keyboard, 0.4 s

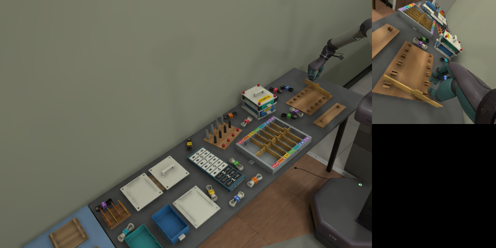R 708 1196 1672, -7 100 -3, -89 -7 -44, 15, tips 15 32 124, 24 62 125, 7 62 125, -10 40 66, -21 39 59. Base. Camera 1298, -8 66 74, 99 12 0

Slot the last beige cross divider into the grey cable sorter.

> d5 f2 w6
